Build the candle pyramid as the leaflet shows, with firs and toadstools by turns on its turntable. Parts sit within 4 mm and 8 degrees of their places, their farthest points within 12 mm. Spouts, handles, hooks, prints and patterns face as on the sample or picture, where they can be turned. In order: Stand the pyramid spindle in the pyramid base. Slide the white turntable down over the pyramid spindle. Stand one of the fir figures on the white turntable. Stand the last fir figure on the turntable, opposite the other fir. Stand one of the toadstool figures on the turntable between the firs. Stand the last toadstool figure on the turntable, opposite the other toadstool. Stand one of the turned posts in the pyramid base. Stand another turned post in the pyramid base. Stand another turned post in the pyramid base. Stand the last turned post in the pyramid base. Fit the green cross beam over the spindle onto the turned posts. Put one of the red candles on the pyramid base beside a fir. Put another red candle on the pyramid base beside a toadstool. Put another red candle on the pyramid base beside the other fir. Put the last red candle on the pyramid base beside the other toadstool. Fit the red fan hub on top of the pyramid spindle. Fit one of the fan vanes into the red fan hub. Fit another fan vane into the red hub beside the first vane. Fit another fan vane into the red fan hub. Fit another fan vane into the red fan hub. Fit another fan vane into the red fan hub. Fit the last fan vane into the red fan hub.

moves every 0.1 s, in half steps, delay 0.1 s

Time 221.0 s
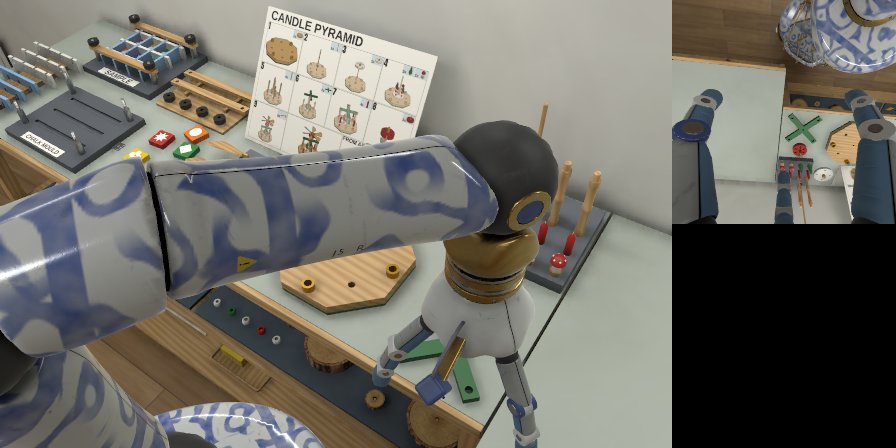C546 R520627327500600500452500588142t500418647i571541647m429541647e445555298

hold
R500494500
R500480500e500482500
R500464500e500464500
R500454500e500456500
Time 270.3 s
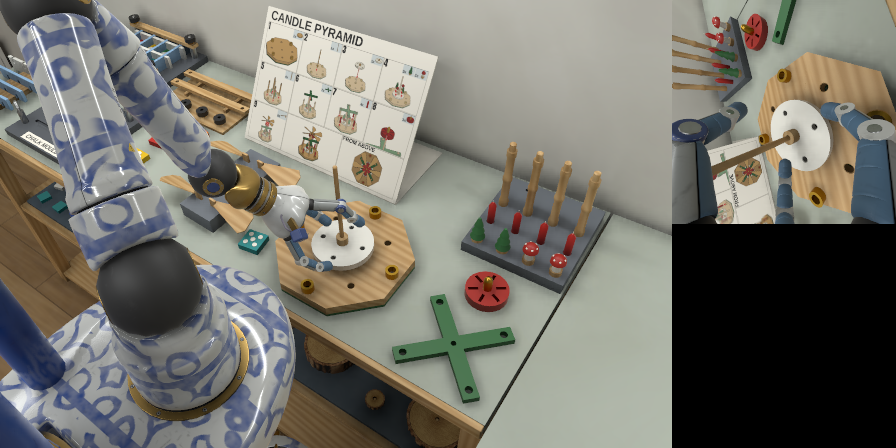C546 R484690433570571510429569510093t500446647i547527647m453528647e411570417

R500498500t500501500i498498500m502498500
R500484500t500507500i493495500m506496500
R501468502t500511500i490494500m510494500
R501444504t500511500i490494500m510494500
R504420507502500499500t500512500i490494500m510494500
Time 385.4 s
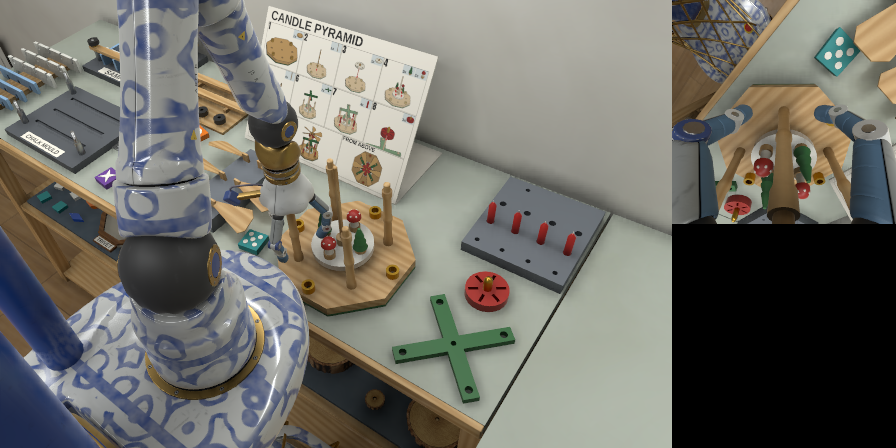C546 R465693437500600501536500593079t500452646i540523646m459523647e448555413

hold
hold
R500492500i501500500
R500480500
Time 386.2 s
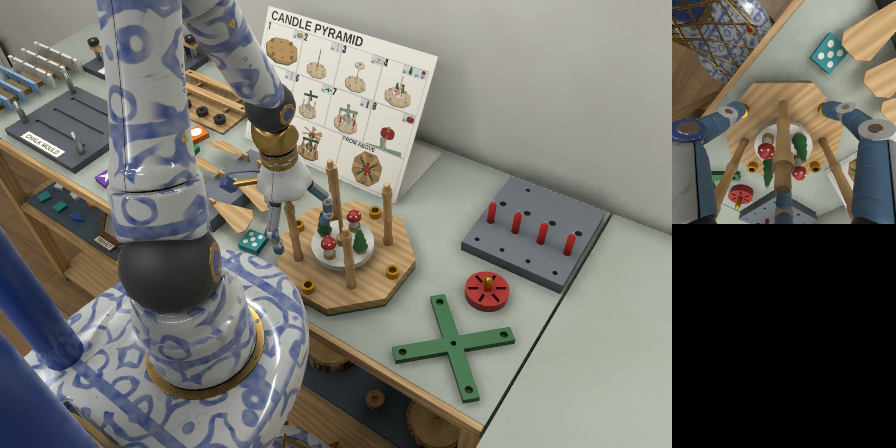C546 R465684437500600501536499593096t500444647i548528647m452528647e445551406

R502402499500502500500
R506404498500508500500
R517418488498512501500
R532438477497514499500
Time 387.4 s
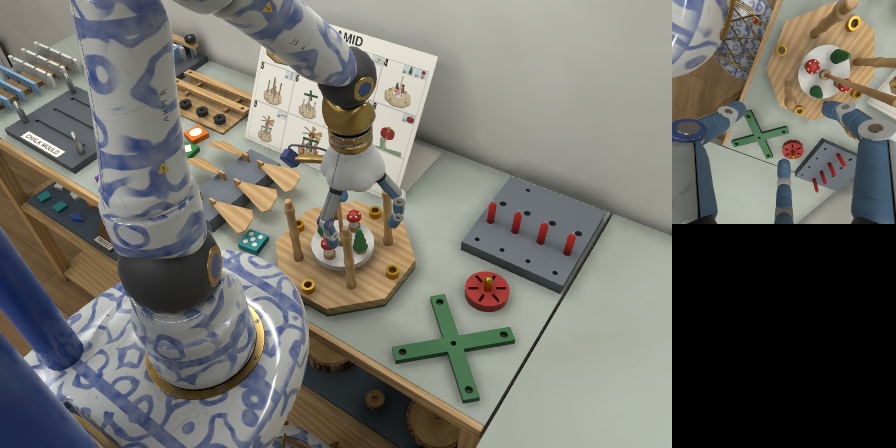C546 R496664414499600501565500576096t500444647i548528647m452528647e449542381

R588542435499524498500e551526561
R587544438497522499500
R581550440497522499500
R578558441499524498500
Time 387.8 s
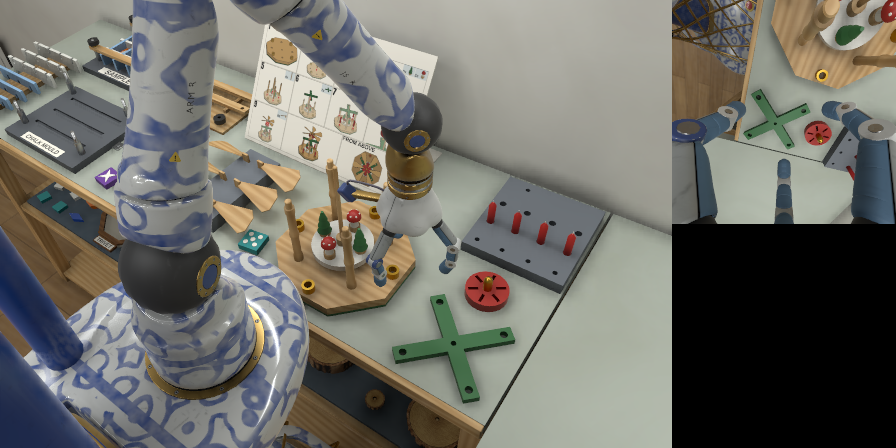C546 R514673400499600500577501564096t500444647i548528647m452528647e461547393

R572568445499524498500
R564578452499522498500
R549584463499522498500
R534586474501520497500
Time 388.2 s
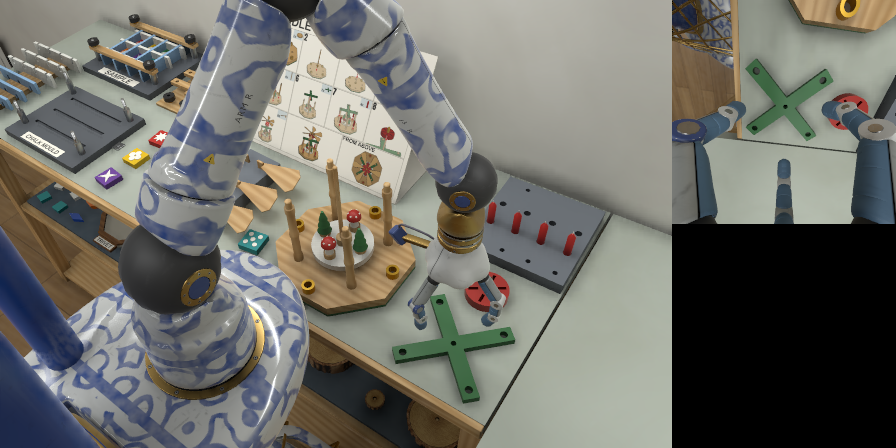C546 R529688389499600500587501550096t500444647i548528647m452528647e481558399

R518574486501516497500
R507552496499512498500
R500528500e519520506
R500512500e508508504
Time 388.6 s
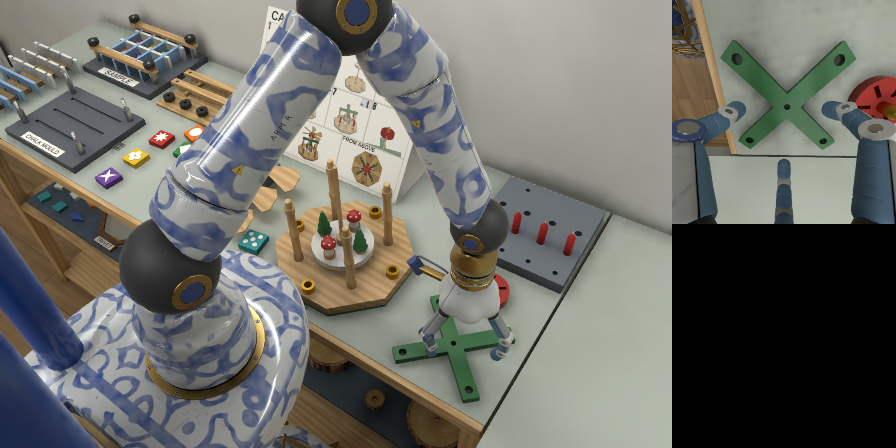C546 R533702386500600499592500540096t500444647i548528647m452528647e495569399

Re502502499
hold
hold
hold
hold
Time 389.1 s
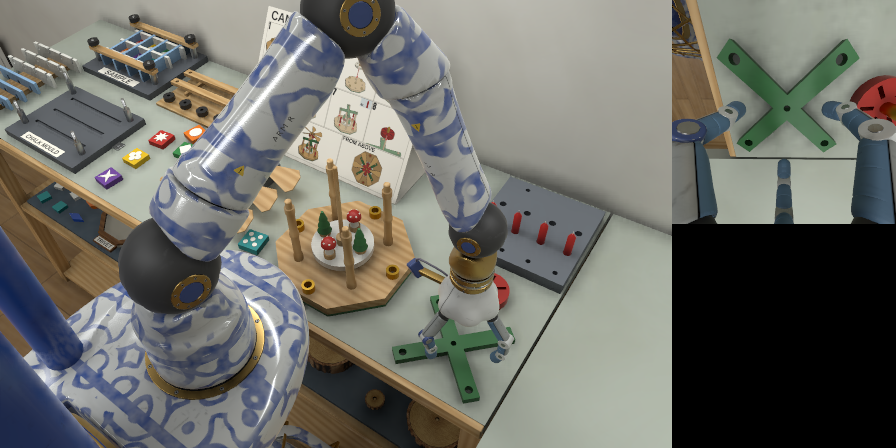C546 R533703386500600500592500540096t500444647i548528647m452528647e496570400

hold
R501508502502502499500t500506500i495497500m505497500
R501520504t500511500i490494500m510494500
R503528503503502501500t500511500i490494500m510494500
R503532503t500511500i490494500m510494500
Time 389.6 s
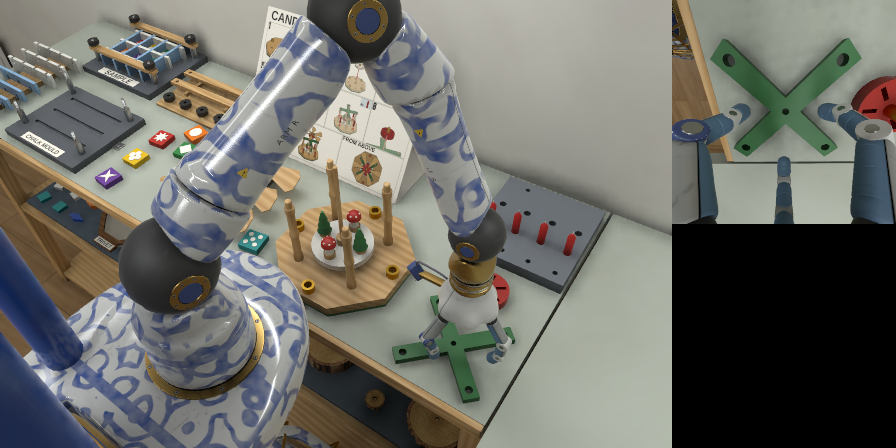C546 R534706387500600501592500539081t500452647i542524647m458524647e497571399

R503530501t500511500i490494500m510494500
R500522500t500512500i489494500m511494500
Rt500512500i489494500m511494500
Rt500512500i489494500m511494500
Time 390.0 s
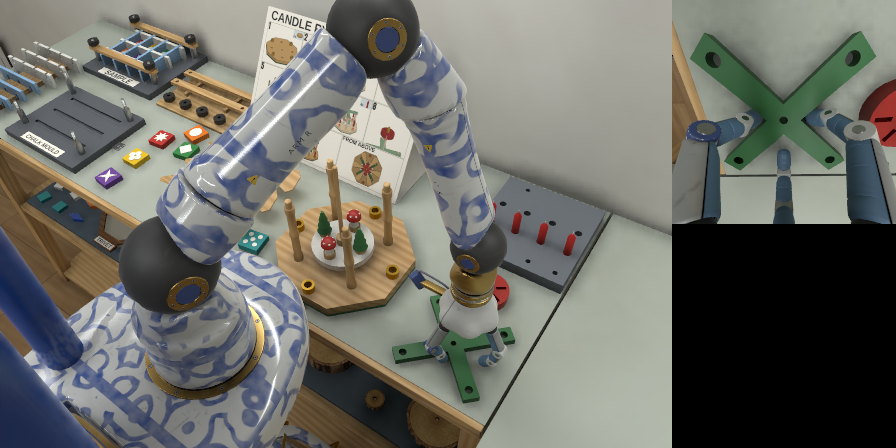C546 R534711387500600501592500538055t500466647i530517647m468519647e502575398

R499504503t500506500i495497500m511494500
Rt500502499i498498499
Rt500506498i493494497m503498498
Rt500511496i487490495m506496496
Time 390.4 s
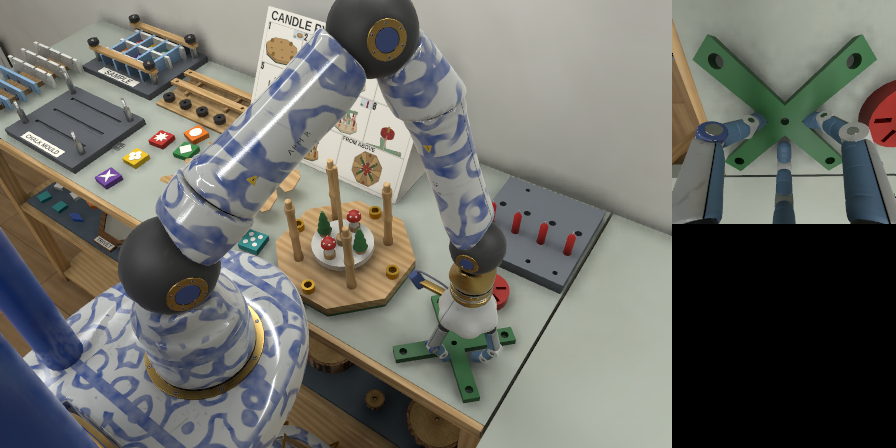C546 R534711387500600501592500539042t500469647i527517647m479512647e502575398

Rt500515495i483488493m510494494
Rt500514495
Rt500514495i484487493
Ri486485493m502499499
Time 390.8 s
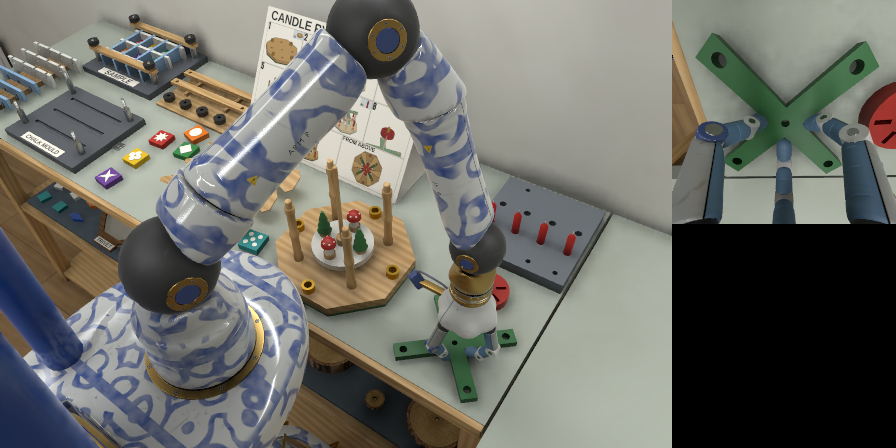C546 R534711387500600501592500539034t500471646i524518646m487508642e502575398

R502500499
R502490499
R502476499i487484494
R500456500
R499440503
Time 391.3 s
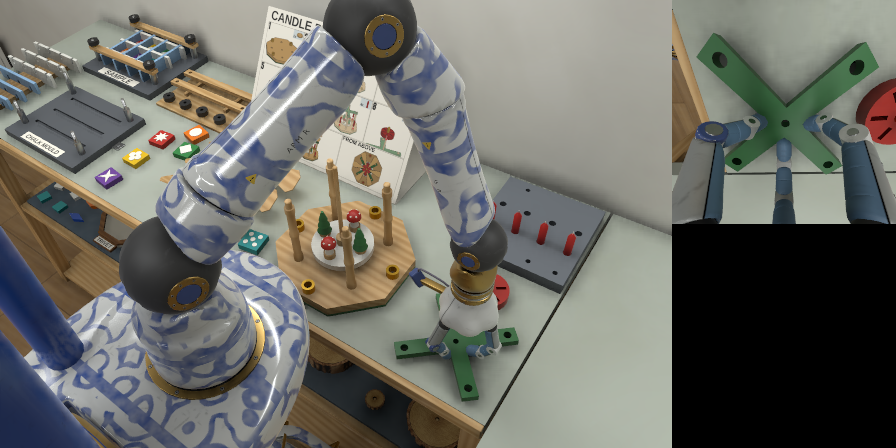C546 R534709387500600501592500539033t500471646i524518646m487508642e501574398

R494420508i488483493
R490406516e425446516
R485400524498500501500
R480402534i488482493m503500499
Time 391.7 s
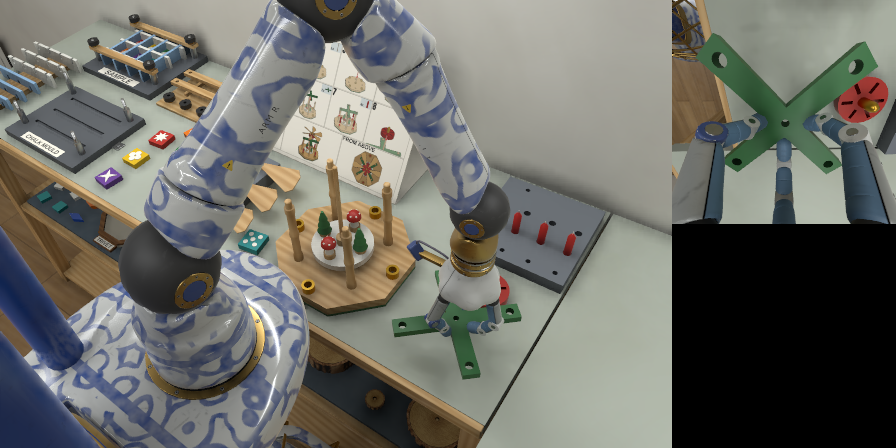C546 R533692389500600502592499538033t500471646i524518646m487508641e488563400

R472408545
R465416554498498501500
R458426564
R454436572
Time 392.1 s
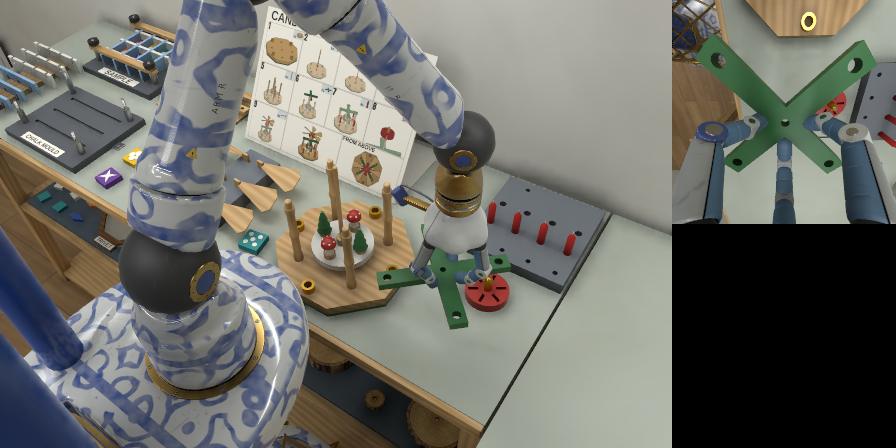C546 R527672398500600501592500539033t500471646i525518647m488508641e469553399

R451444577500500500500i488481493m501500500
R448452580
R446456581
R446456581
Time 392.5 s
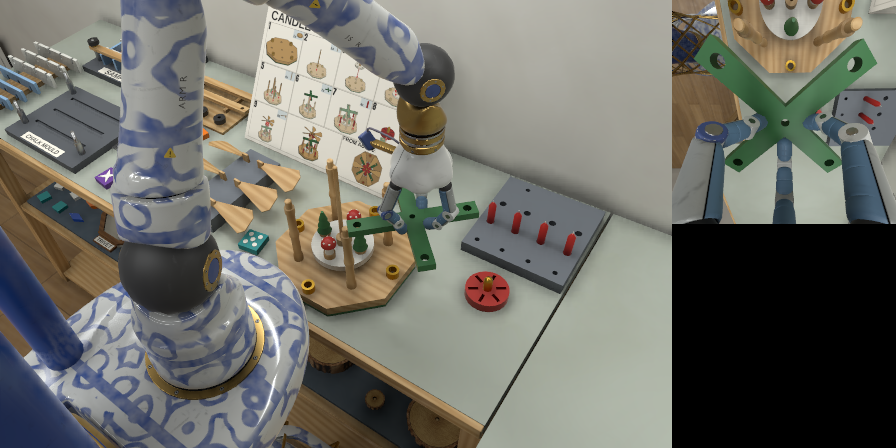C546 R518661412500600500592499539033t500471646i525517647m488508642e455547395

R452460572500498500500
R459468562e473496500
R471476545
R480484530
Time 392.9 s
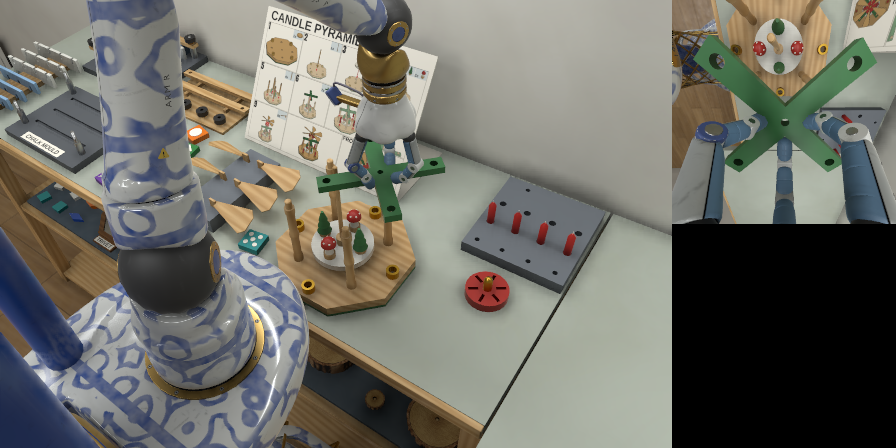C546 R506652430501600500592499540033t500471646i525517647m488508642e448545393

R492492513
R497498503
hold
hold
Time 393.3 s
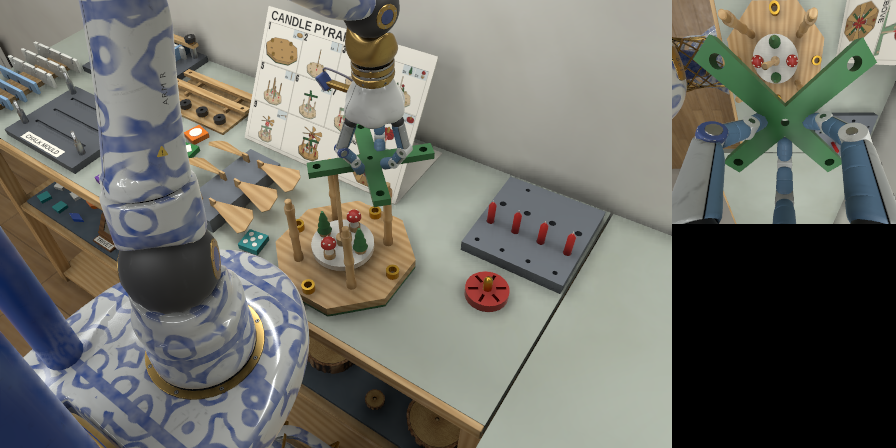C546 R503650434500600500592500540033t500471646i525517647m488508642e446545393

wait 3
R489500504
R475500508
R457500510503498501500
R446502514503496501500
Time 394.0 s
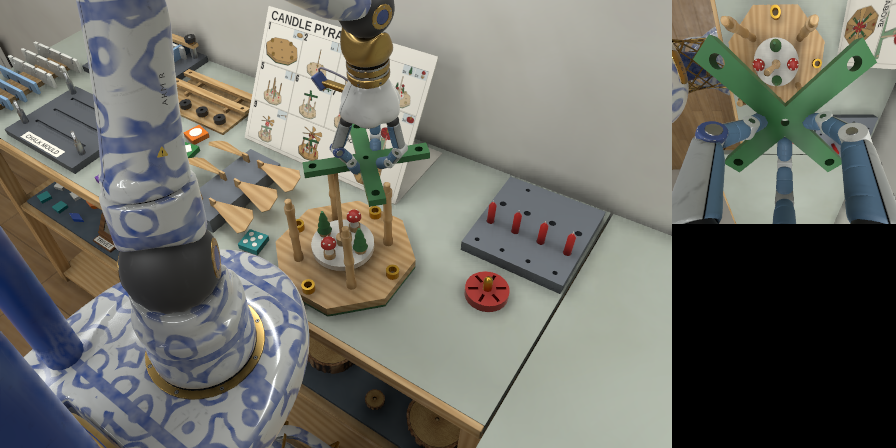C546 R500650435500600500592500540033t500471646i525517647m488508642e446545392

R449502512503496501500
R459504511503498501500
R477508506
R490512503
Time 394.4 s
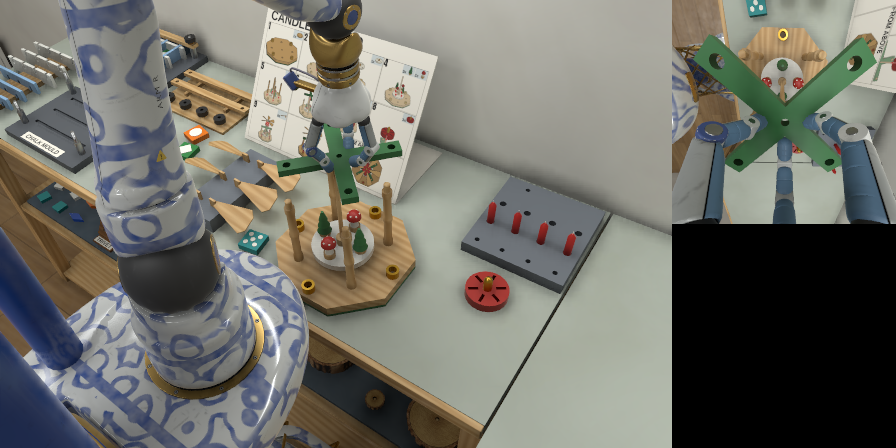C546 R491650437500600502591499542033t500471646i525517647m488508642e444543387

R496516501
R500516500
R502514499
R502512499
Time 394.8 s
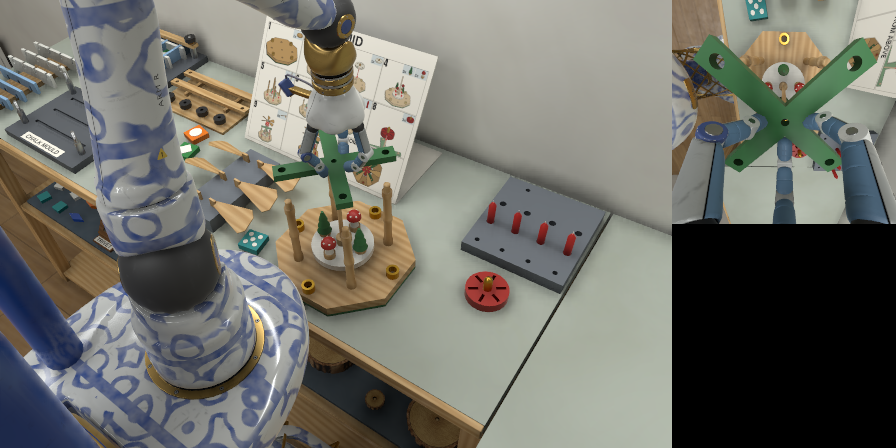C546 R489654438499600502591500542033t500471646i525517647m488508642e443544390

R500508500
hold
hold
hold
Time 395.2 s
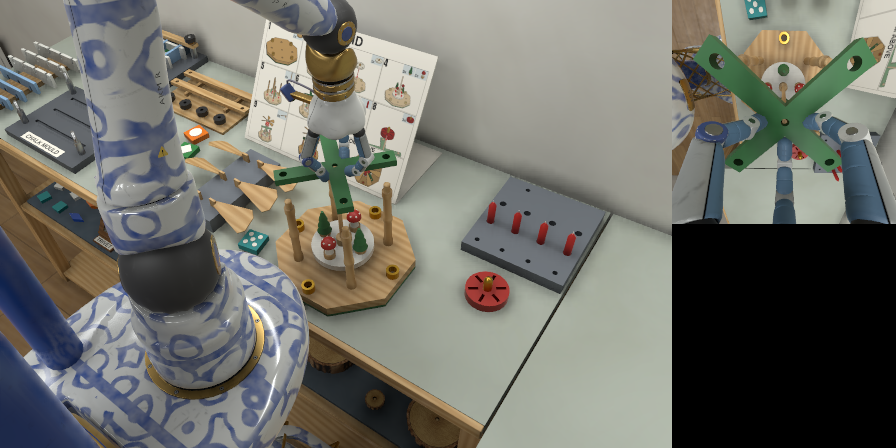C546 R489656438499600502591500542033t500471646i525517647m488508642e443544391

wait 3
R499510498
R499522498t500514496m500499500
R500534500
R502542499
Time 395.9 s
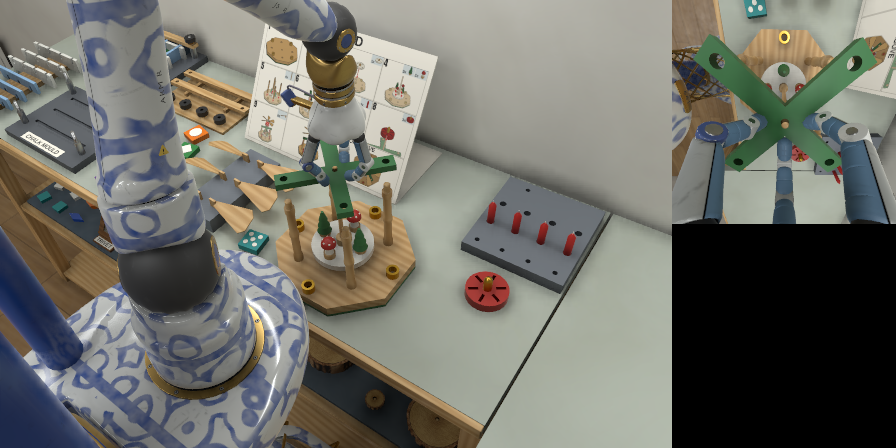C546 R489659438499600502591500542034t500471647i526517647m488508642e443545393

R501538497
R499526498
R500512500
R500504500
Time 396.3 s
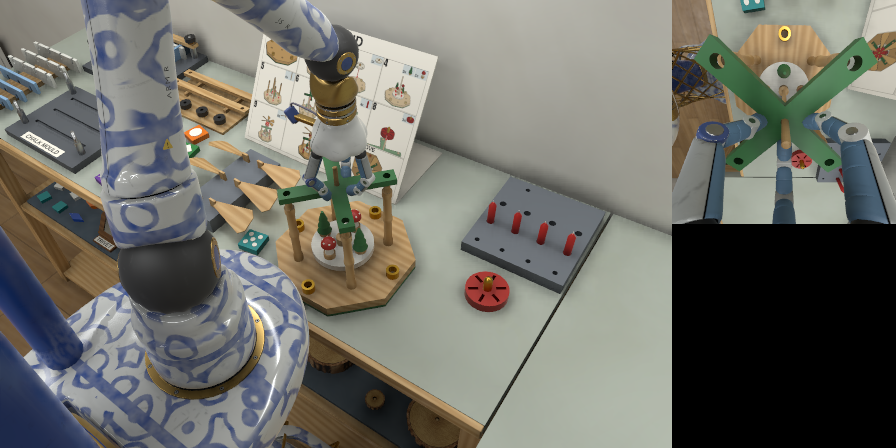C546 R489666438499600502591500542034t500471647i526517647m488508642e444547399

hold
hold
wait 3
R500500500499500503500
R501502502497500503500
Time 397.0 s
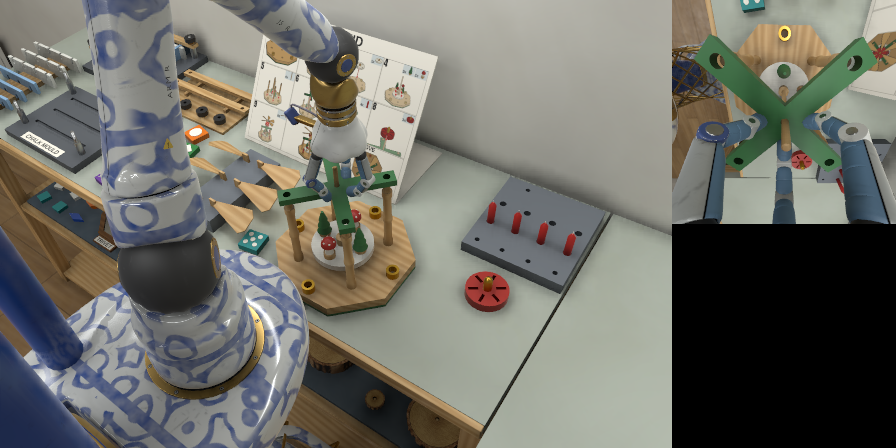C546 R489667438499600502591500542034t500471647i526517647m488508642e444547399

R501506502
R500508500
R499508498
R500506500
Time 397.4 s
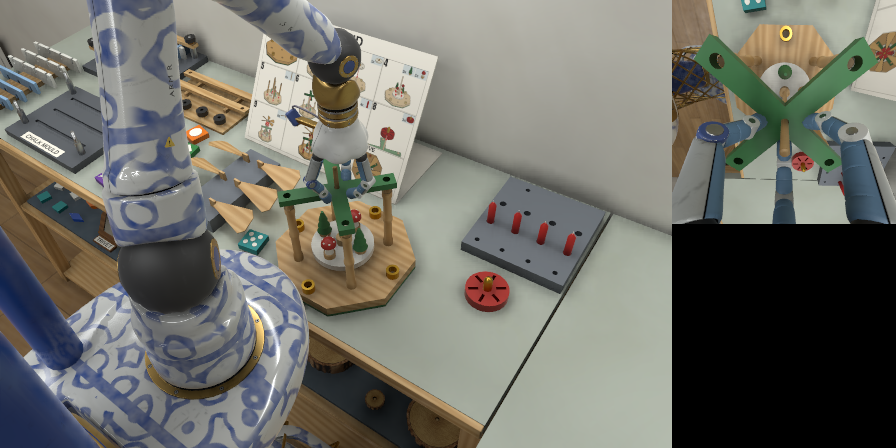C546 R489668438498600501591501542034t500471647i525517647m488507642e445548401

R500506500
hold
hold
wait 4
R499512503t500520492i482479489m505496497
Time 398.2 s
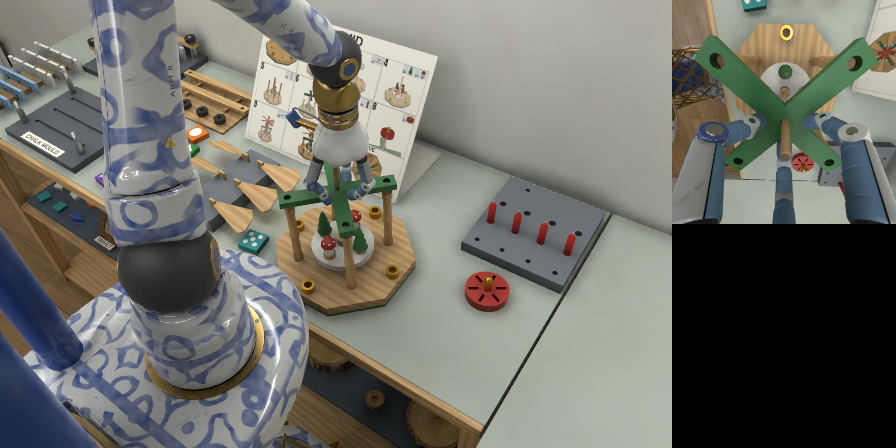C546 R489669438498600501591501542033t500471647i525516647m488507642e445549402

R499520503i481478488m506496496
R501524502t500521492i481477488m507496496
R501520502498500501500e499512521
R501516502e497512518
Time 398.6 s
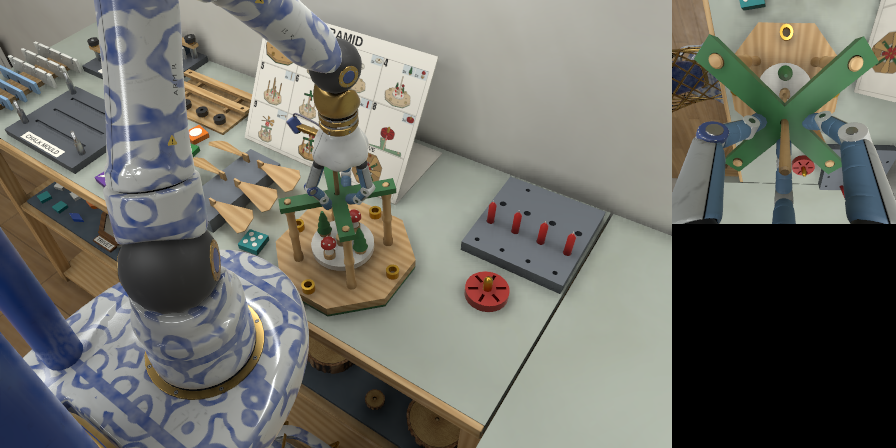C546 R489672438498600501591501542032t500471647i525516646m489506640e446550404

Ri476485489m507496497e499506509
R500506500
R502500499
R503500501
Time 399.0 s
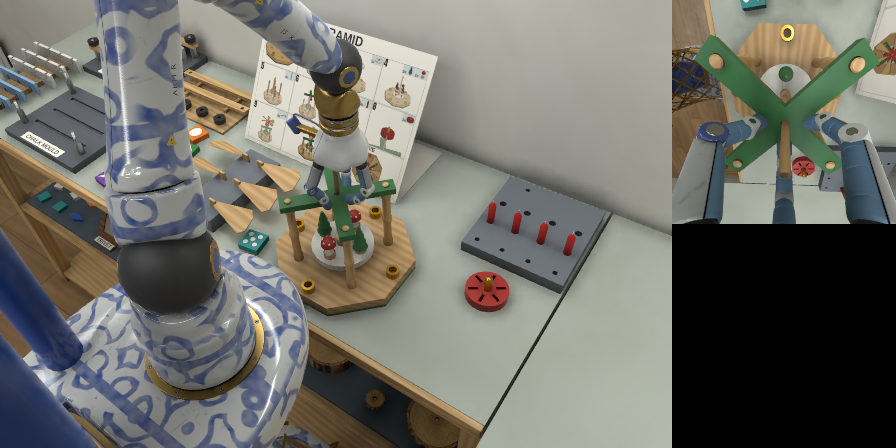C546 R488672438497600501591502542032t500472647i524517646m489507641e445550405

hold
hold
Ri478482489m508495495
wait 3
Rt500510497i488490496m504497498
Rt500499500i499500500m501500500
Ri501500500m499501500
Rt500499500i501501500m498501500
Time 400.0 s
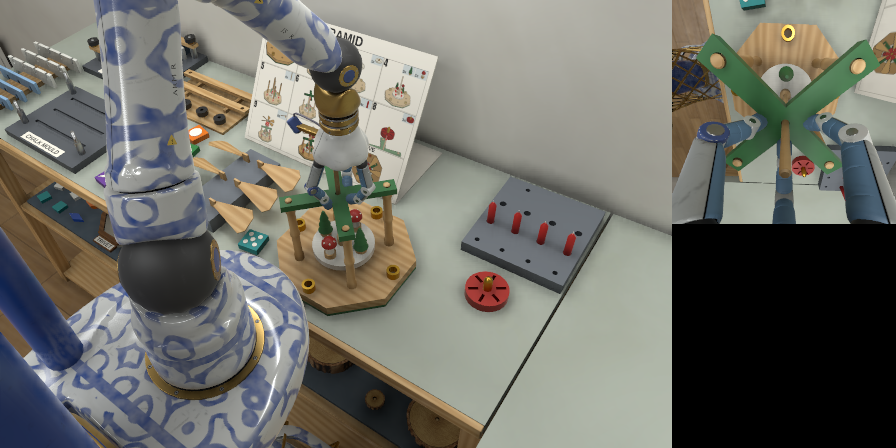C546 R489672438498600500591502542032t500471647i524518647m489507641e445550405

Rt500499499i501501499
Rt500498500i502501500m497502501
Rt500496500i503501500m497502501
Rt500496500i503501500
hold
